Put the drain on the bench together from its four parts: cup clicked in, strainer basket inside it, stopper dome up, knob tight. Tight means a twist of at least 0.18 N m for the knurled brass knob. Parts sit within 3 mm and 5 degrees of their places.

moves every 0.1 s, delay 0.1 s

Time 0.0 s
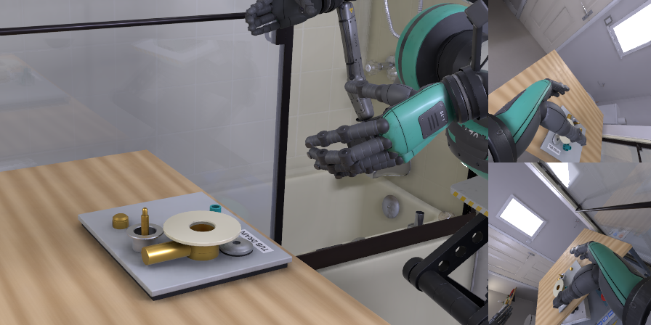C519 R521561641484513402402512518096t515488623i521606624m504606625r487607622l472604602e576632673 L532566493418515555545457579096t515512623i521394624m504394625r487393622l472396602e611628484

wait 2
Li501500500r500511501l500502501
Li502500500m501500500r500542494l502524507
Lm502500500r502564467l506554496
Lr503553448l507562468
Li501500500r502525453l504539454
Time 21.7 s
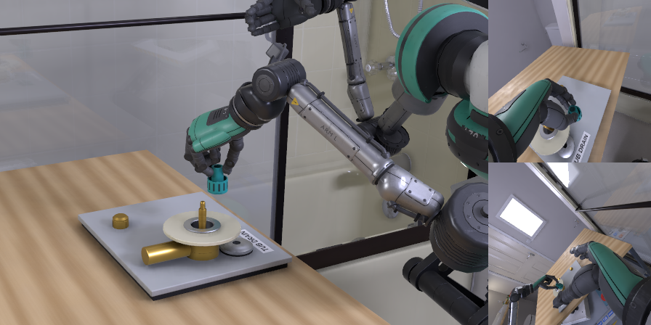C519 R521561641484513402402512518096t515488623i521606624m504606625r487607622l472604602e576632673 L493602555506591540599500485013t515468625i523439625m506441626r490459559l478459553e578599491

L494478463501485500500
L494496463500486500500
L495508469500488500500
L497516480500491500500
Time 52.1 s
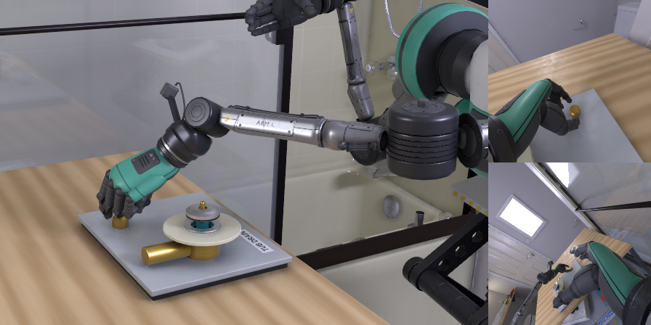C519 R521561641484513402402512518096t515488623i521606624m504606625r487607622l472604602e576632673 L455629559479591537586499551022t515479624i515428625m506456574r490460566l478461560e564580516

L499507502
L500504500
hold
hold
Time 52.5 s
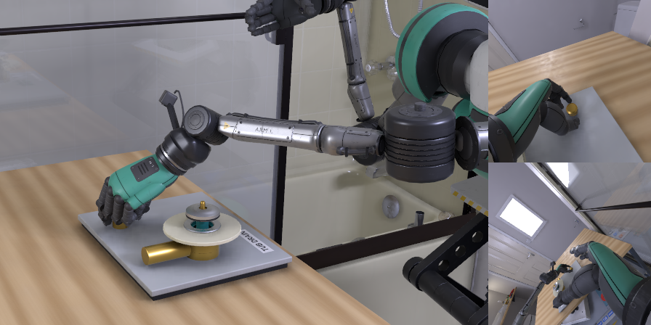C519 R521561641484513402402512518096t515488623i521606624m504606625r487607622l472604602e576632673 L455632559479591537586500551022t515479624i515428625m506456574r490460566l478461560e564582517

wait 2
Lt500498500i500502500
Lt500496500i500504500
hold
Lt500496500i500504500
Li500504500
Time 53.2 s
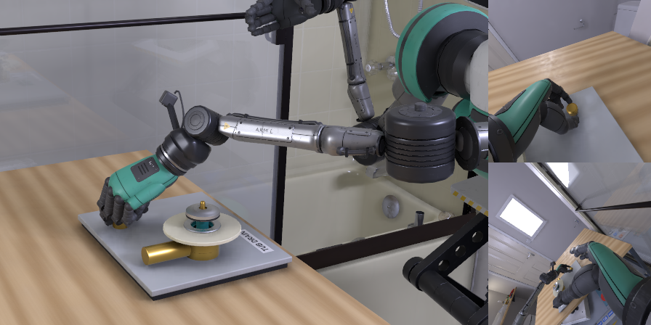C519 R521561641484513402402512518096t515488623i521606624m504606625r487607622l472604602e576632673 L455631559479590537586500551016t515475624i515431625m506457574r490460566l478461560e564582516

Lt500497500i500504500
Lt500497500i499500500
hold
Lt500500501
L500500500499500500500t500498500i501505499l500500499
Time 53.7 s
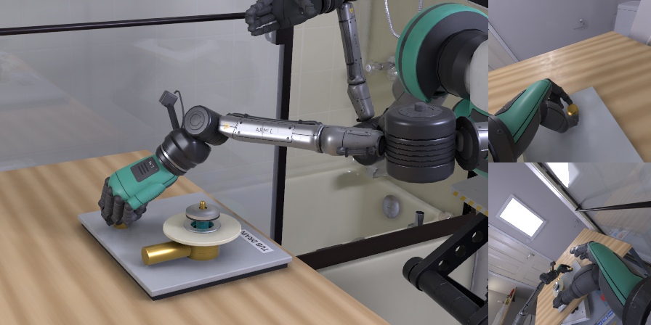C519 R521561641484513402402512518096t515488623i521606624m504606625r487607622l472604602e576632673 L455631559479590537586500551013t515472624i515433625m506457574r490460566l478461560e564582516

Lt500493498i501510498m500500497r500500497l501500497
Lt500492498i501511498
Li501509498m500500497r500500497l501499497
Lm500500497r500500497l501499497
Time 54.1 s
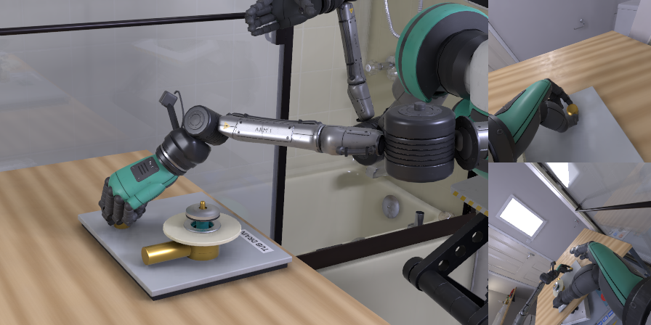C519 R521561641484513402402512518096t515488623i521606624m504606625r487607622l472604602e576632673 L455632559479591536586500551011t515472624i515435625m506457572r490460564l479461558e564581517

Lt501492498m500500497r500500497
Lm500500497r500500497l500500498
Lm500500497r500500497l500500498
hold
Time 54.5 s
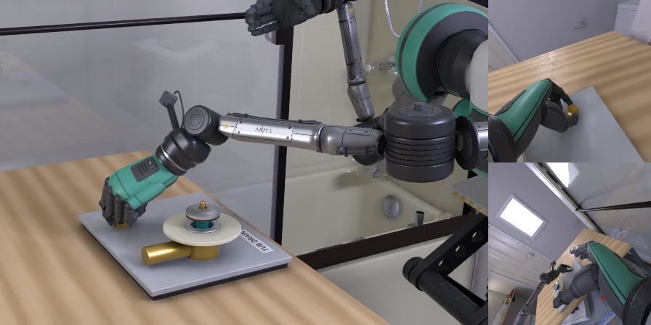C519 R521561641484513402402512518096t515488623i521606624m504606625r487607622l472604602e576632673 L455632559479591536586500551011t515472624i515436625m507456568r490460560l479460554e564581517

L501496500m500500497r500499497l500499498
L503492499
L506485496
L512480492500499500500m500499498r500499499l500499499e504486477
